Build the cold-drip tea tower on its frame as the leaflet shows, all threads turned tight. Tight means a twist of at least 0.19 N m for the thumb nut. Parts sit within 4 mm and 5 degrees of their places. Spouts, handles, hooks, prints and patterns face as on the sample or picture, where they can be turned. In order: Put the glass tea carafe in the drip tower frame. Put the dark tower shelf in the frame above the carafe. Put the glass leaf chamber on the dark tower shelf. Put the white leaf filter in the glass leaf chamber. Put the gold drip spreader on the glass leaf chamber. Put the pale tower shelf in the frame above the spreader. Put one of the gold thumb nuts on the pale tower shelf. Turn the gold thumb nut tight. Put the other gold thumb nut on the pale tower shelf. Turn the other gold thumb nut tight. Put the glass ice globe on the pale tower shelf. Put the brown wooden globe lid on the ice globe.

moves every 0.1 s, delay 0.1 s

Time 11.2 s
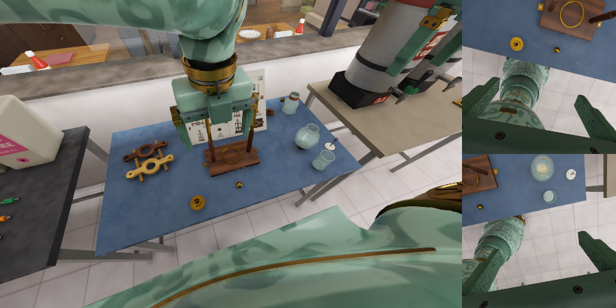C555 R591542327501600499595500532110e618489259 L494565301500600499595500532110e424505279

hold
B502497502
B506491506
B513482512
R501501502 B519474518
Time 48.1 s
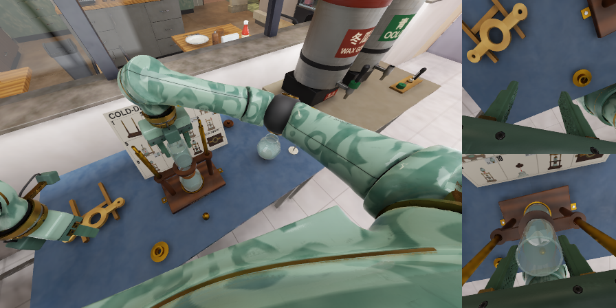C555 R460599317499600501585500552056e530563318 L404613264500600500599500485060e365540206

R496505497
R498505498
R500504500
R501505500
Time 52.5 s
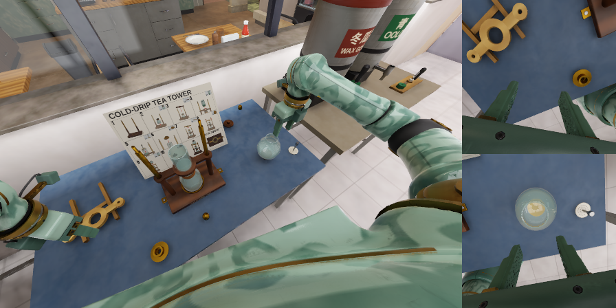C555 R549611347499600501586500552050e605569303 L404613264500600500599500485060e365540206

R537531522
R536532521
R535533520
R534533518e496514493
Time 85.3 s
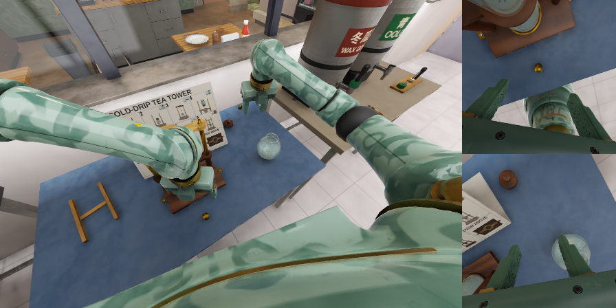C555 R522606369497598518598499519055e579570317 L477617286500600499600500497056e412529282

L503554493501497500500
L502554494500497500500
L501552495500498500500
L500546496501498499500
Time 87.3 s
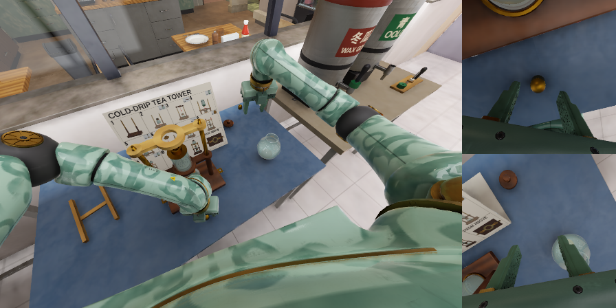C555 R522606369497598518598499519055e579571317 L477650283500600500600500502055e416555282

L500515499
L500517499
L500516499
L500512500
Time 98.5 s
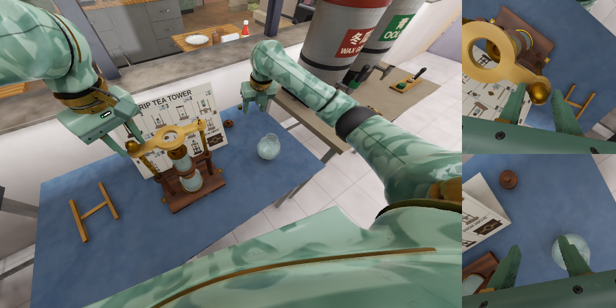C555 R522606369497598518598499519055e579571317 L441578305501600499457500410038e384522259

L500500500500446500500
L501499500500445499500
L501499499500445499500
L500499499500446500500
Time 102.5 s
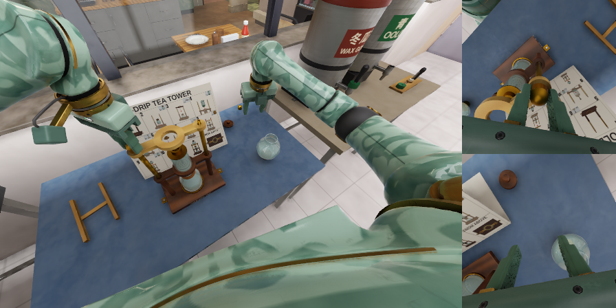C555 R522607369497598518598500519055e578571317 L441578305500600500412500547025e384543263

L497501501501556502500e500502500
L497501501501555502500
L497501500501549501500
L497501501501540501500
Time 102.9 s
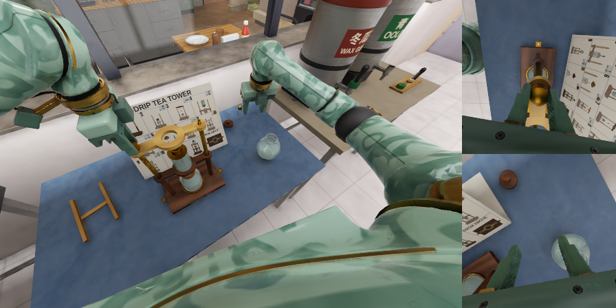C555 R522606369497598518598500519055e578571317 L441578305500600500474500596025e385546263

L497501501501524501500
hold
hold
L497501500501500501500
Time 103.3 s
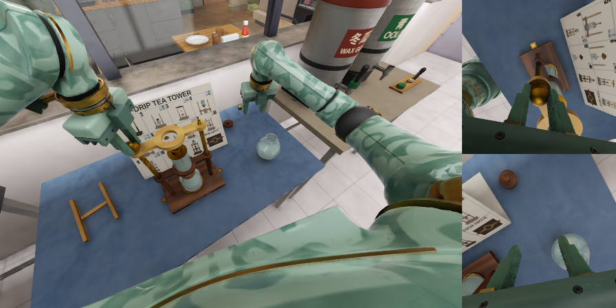C555 R522606369497598518598500519055e578571317 L441578305501600501512499599025e386549264

hold
L499500500500500500500
hold
hold
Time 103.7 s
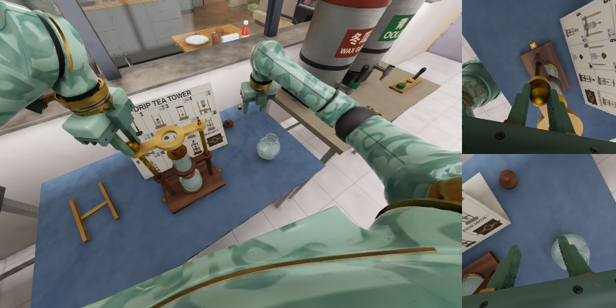C555 R522607369497598518598499519055e579571317 L441578305501600501513499599025e386549264

hold
L500500500500500500500
hold
hold
hold
L500500500500500500500
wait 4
L499500500501485501513
L498500500501470501500
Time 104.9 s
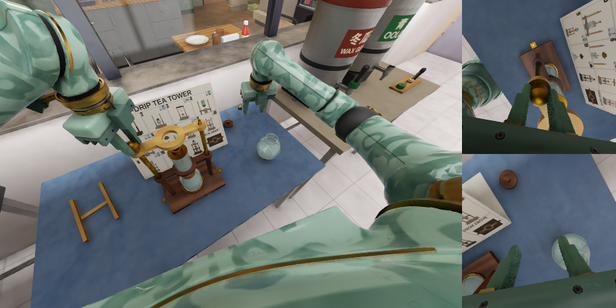C555 R522606369497598518598499519055e579571317 L441578305501600501513499599025e387549264

L498500500500457500500
L499500499500449499500
L500499499500445499500
L501499499500445499500
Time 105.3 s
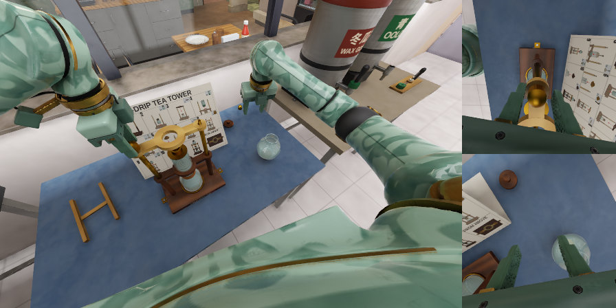C555 R522607369497598518598499519055e579571317 L441579305500600501457499590038e385543263

L501499500500445499500e498484498
L500499499500445499500
L500499499500444499500
L500499499500444500500
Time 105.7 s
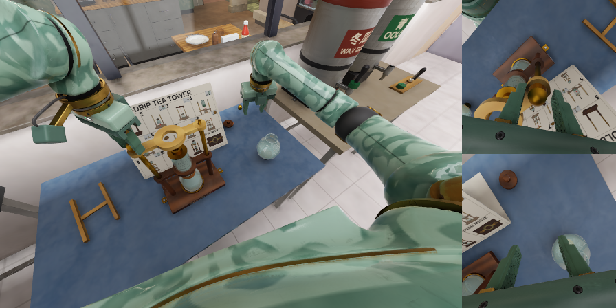C555 R522607369497598518598499519055e579571317 L441578305500600500405500531038e384535262

L501499499500445500500
L501499499500445499500
L500499499500445499500
L500499500500445499500
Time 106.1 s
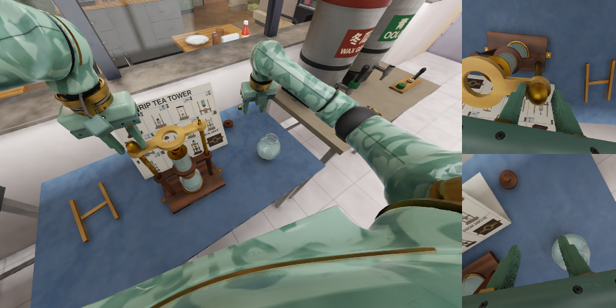C555 R522607369497598518598499519055e579571317 L441578305501600500412500452038e383527260

L501499500500444499500
L501500499500444499500
L501499499500445500500
L500499499500445500500
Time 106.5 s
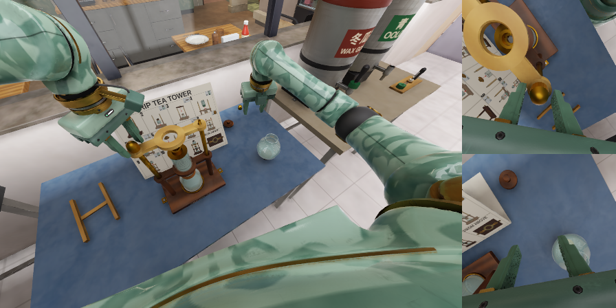C555 R522607369497598518598499519055e579571317 L441578305502600500475501403038e384519258

L500499500500444499500
L500499500500444499500
L501499499499445499500
L501499499499445499500
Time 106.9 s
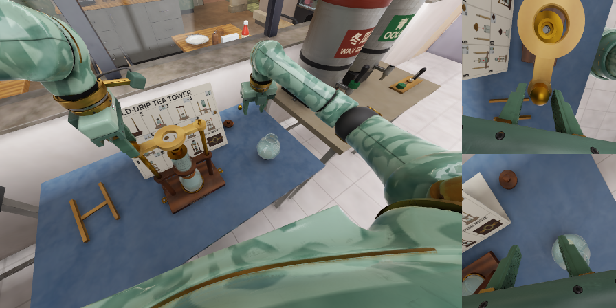C555 R522607369497598518598499519055e579571317 L441578305501600501562500422038e387509257

L501500500500444499500
L500499500500444499500
L500499499500445499500
L500499499500445500500
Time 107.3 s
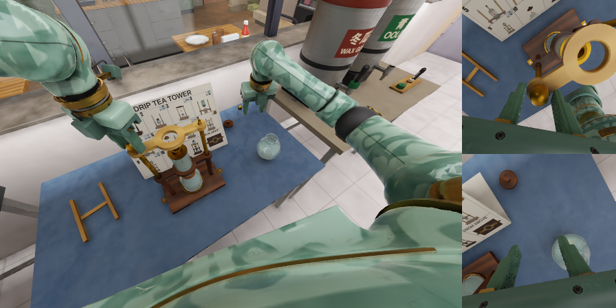C555 R522607369497598518598499519055e579571317 L441578305501600502600499491038e390501256

L500499499499445500500e510484498
L500499499500446499500e505493499
L500500500500456499500e501499500
L500500500500470500473e500501501
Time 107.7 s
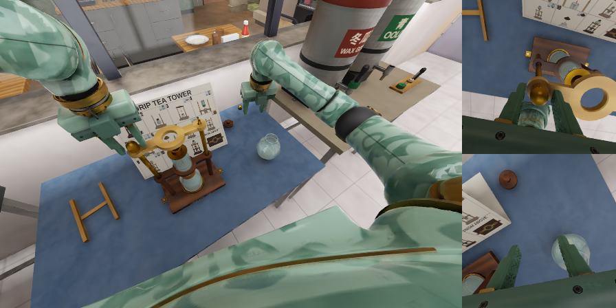C555 R522607369497598518598499519055e579571317 L441578305500600502576498564038e393497255

L500500499500494500500
L500499499500517500500
L500499499500538500500
L500499499500550500500
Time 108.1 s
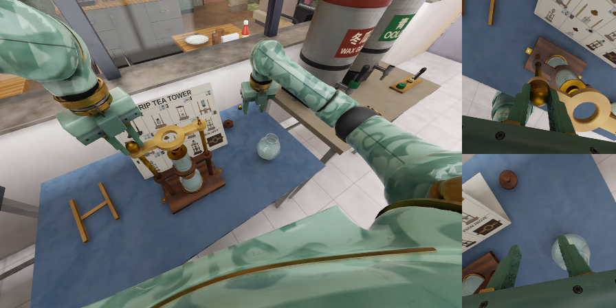C555 R522606369497598518598499519055e579571317 L441578305500600501577499564025e391501256

L500499499501555501500
L500499499501556501500
L499500499500556501500
L499500499500556500500
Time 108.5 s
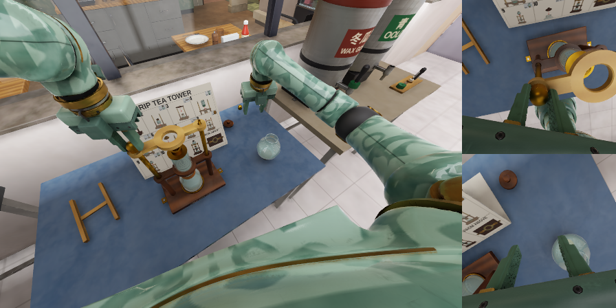C555 R522606369497598518598499519055e579571317 L441578305501600502600499499025e387507257

L499500499500556501500
L499500499500556501500
L498500499500556501500
L498500499500556501500
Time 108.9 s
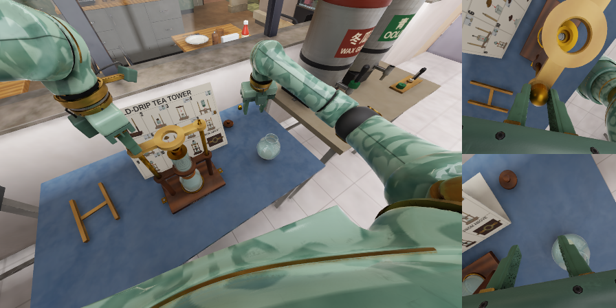C555 R522606369497598518598499519055e579571317 L441578305502600501559499420025e384518258

L498500499501556501500
L498500499501556501500
L498500500501555501500
L498500500500555501500
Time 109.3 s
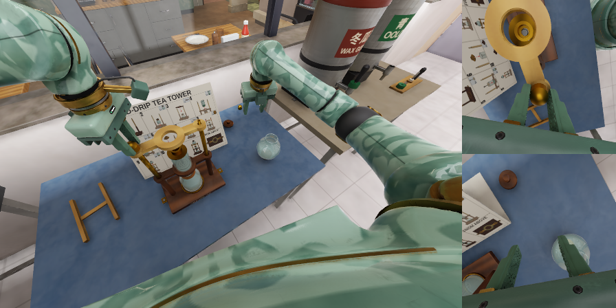C555 R522606369497598518598500519055e579571317 L441578305502600500482500402025e383525260

L498500500501556501500
L497500500501556501500
L497500500501556501500
L497500500501556502500
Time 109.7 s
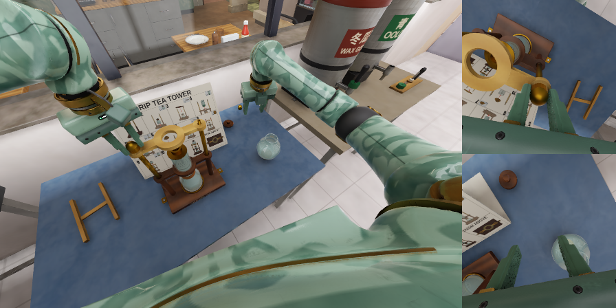C555 R522606369497598518598500519055e578571317 L441578305502600499422501437025e383531261

L497500500501556502500
L497500500501556501500e504522504
L497500500500556501500
L497500501501556502500
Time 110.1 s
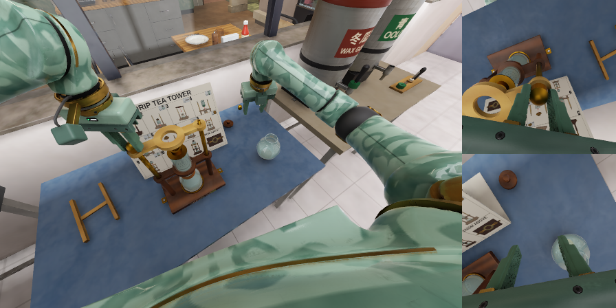C555 R522607369497598518598500519055e578571317 L441578305501600500403501524025e384541262

L498501501501556501500e503513502
L498501501501556501500e501506501
L498501501501556502500
L498501501501555502500
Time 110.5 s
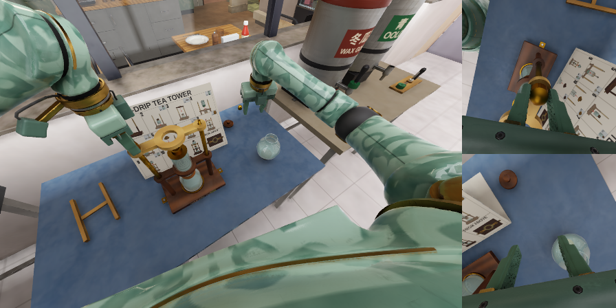C555 R522606369497598518598500519055e579571317 L441578305501600501452500588025e385546263

L498501501500549501500
L498501501500540501500
L498501501501524501500
hold
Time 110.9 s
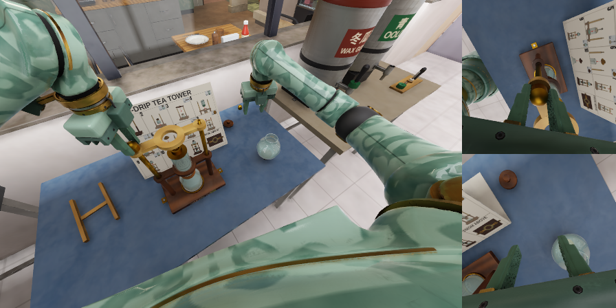C555 R522606369497598518598499519055e579571317 L441578305500600500510499599025e386550264

hold
hold
L499500500500500500500
hold
hold
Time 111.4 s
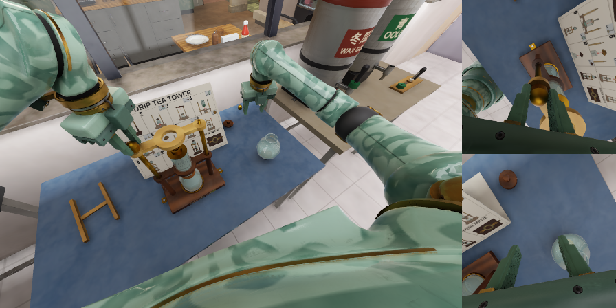C555 R522606369497598518598499519055e579571317 L441578305500600501519499598025e387550264

hold
L499500500501485501513
L498501500501470500500
L498501500501457500500
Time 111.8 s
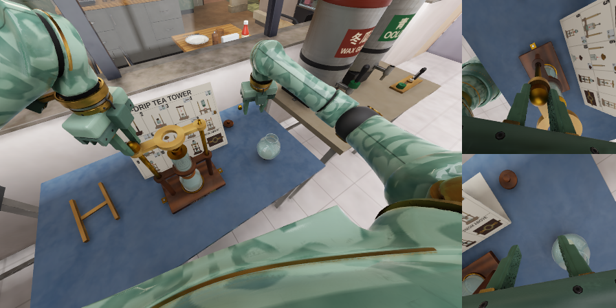C555 R522606369497598518598499519055e579571317 L441578305500600501499499600038e386549263

L500499499500449499500
L501498499500445499500
L501499499500445499500e497482498
L501500499500445499500
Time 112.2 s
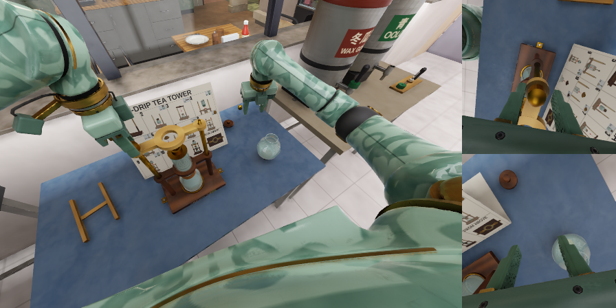C555 R522606369497598518598499519055e579571317 L441578305500600501429499571038e384540262

L500499499500444499500
L500499499500444499500
L500499500501445500500
L501499500500445500500
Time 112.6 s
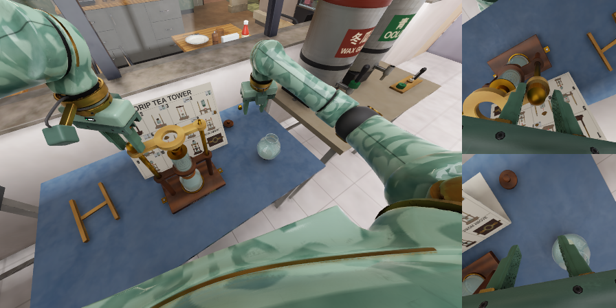C555 R522606369497598518598499519055e579571317 L441578305500600500400500507038e383534261

L501499499500445499500
L501499499500445499500
L500499499500445499500
L500499499500444499500
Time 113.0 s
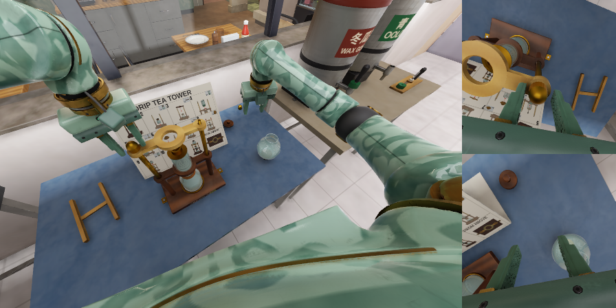C555 R522606369497598518598499519055e579571317 L441578305500600500434500425038e384524260

L501499499500444499500
L501499499500445500500
L501499500500445500500
L500499500500445499500
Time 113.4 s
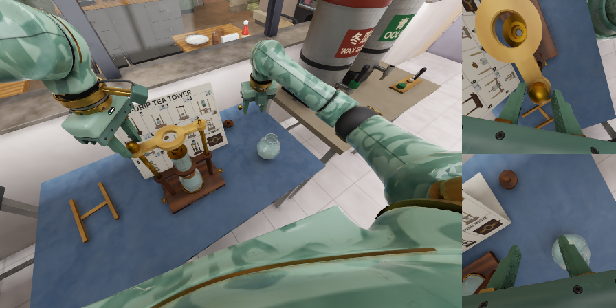C555 R522606369497598518598499519055e579571317 L441578305501600500509500400038e385516258

L500499499500444499500
L500500499500444499500
L501499499500446499500
L501499500500456499500
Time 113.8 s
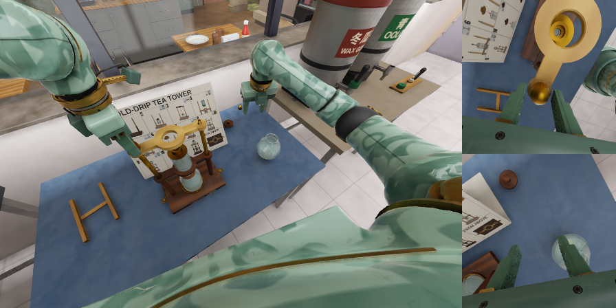C555 R522606369497598518598499519055e579571317 L441578305501600501578500438038e387508257

L500499500500470500473
L499500500500494500500
L500499499500517500500
L499499500500537501500
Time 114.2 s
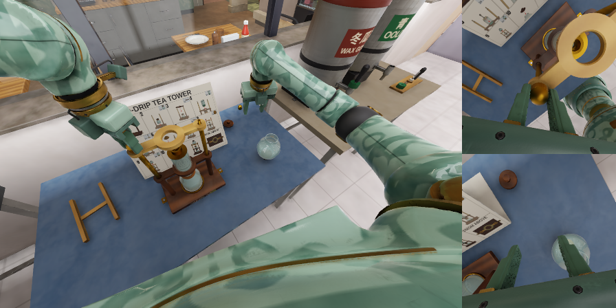C555 R522606369497598518598499519055e579571317 L441578305501600501586499450025e387507257

L499499500500550501500
L499500500501555501500
L499500500501556501500
L499500500500555501500
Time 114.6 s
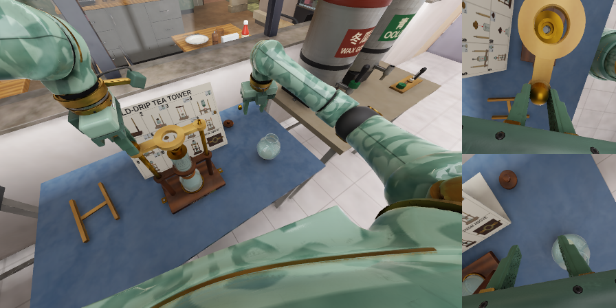C555 R522606369497598518598499519055e579571317 L441578305501600500537500407025e385513258

L499500500500555501500
L499500500500555501500
L499500500501553501500
L498500499501545500500
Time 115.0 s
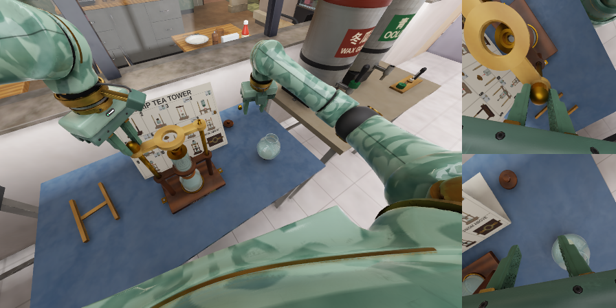C555 R522606369497598518598499519055e579571317 L441578305501600500459500409025e384521259

L498500499500536500500
L498500499500531501500
L498500499500530501500
L499500499500530501500
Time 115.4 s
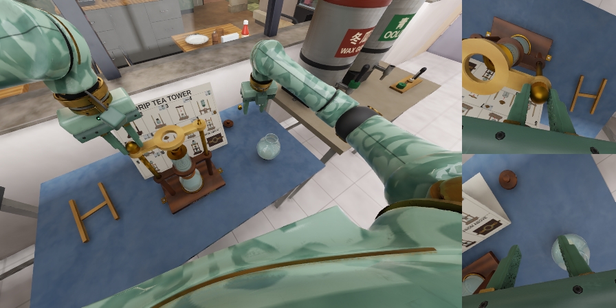C555 R522606369497598518598500519055e579571317 L441578305501600500416500446025e383527260

L499500498500529501500
L499500498500519501500
hold
hold
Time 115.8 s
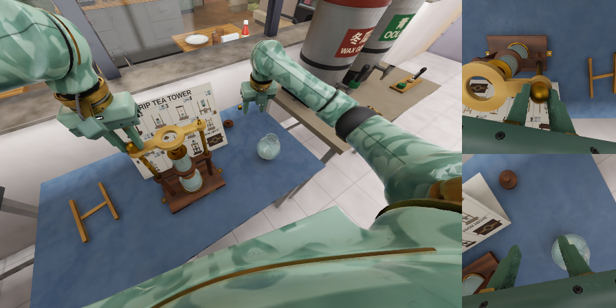C555 R522606369497598518598500519055e579571317 L441578305500600500404500471025e383530261

L498500498500507500500
L498500498500513500500
L498500498500510501500
hold
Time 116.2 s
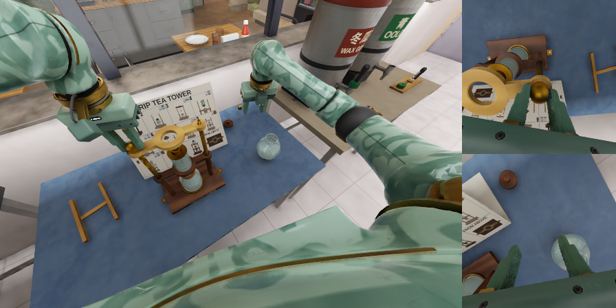C555 R522606369497598518598500519055e579571317 L441578305501600501402501481025e383531260

hold
L498500498499507501500
L498500498499512501500
L498500498500510501500
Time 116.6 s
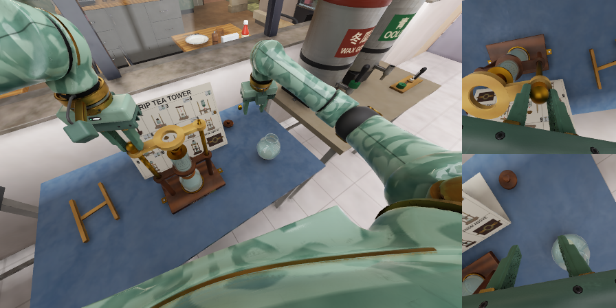C555 R522606369497598518598500519055e579571317 L441578305500600500401500489025e383531261

hold
hold
L498500499499506500500
L497500499499512500500
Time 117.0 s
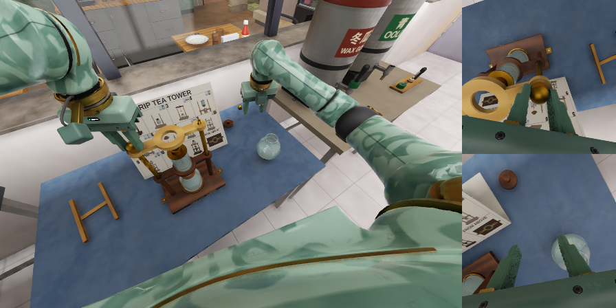C555 R522606369497598518598500519055e579571317 L441578305500600501400500497025e383532261

L497500499500509501500
L497500498500504501500
hold
hold
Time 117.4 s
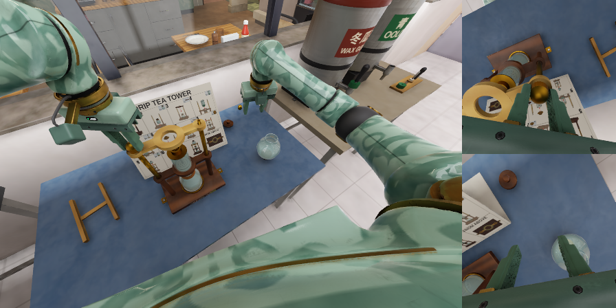C555 R522606369497598518598500519055e578571317 L441578305501600500400501507025e383533261

L499500499500500500500
hold
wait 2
L500500499
hold
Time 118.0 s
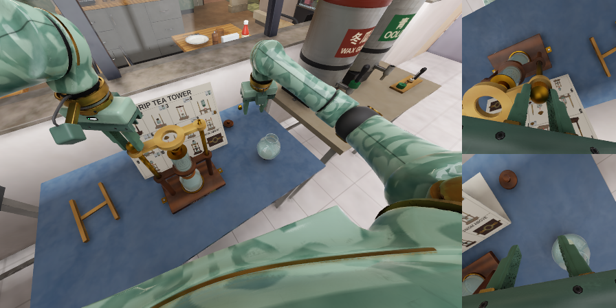C555 R522606369497598518598499519055e579571317 L441578306501600501400501507025e383533261

hold
hold
R501499499 L499500499500500500517
R506499497
R513500493 L498500498500500501500
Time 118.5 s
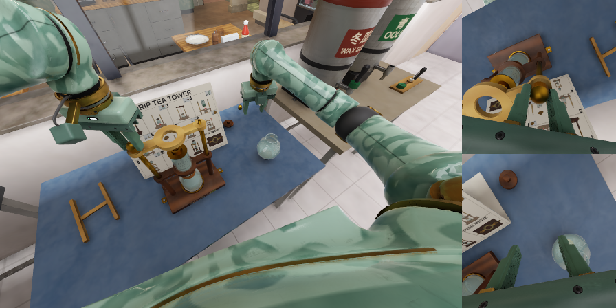C555 R522606369497598518598499519055e580571317 L441578305501600501400501507038e383534261

R521500489 L499499498
R529500485 L500498499
R532500484 L500495500
R530500485 L500491499
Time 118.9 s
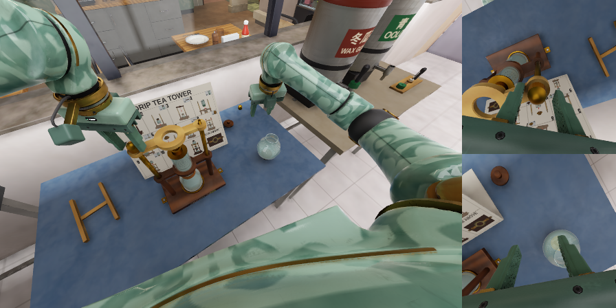C555 R530606365497598518598499519055e588571314 L441578305500600501400500507042e383533261

R523500488 L500487499
R515500491 L499485498
R507500495 L493481492
L484478483
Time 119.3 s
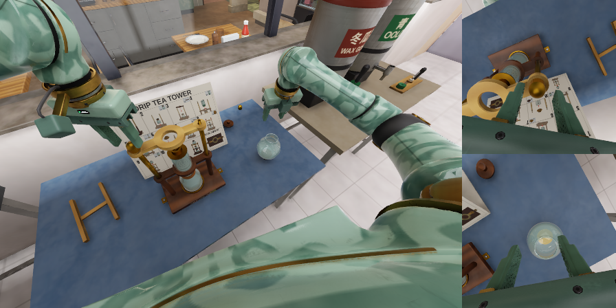C555 R540606360497598518598500519055e598569308 L441573305500600501400500507042e383530261

L474481471
L466488463
L462496459
R500499500 L462503459
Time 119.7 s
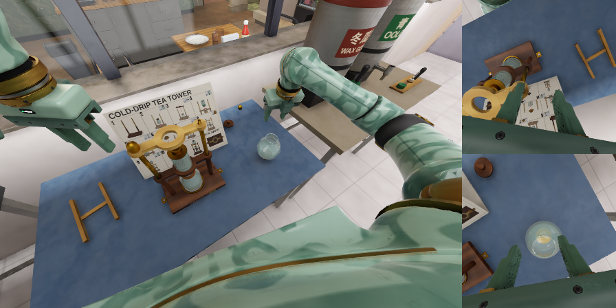C555 R541606360497598518598500519055e599569308 L431566295500600501400500507042e375525248

L462508459
L463510458499500501540
L465510459499500501540
L469509461499500500540
